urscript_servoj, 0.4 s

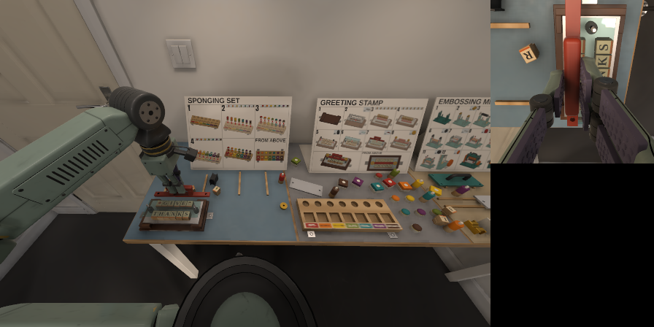R joints -99 103 69 124 67 99 61, 531 201 144, 1 -1 -100, -100 2 -1, 14. Torso joints 608. Base. Head 0 46. Camera 237 0 539, 70 0 -72, 0 -100 0
servoj([-1.7226, 1.7921, 1.2074, 2.1686, 1.1779, 1.7241, 1.0677])
rq_move(225)
set_torso([0.608])
set_base([0.000, 0.000, 0.0000])
set_head([-0.0005, 0.7991])

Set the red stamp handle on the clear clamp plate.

servoj([-1.8435, 1.8058, 1.2479, 2.1692, 1.1889, 1.6944, 1.2051])
rq_move(240)
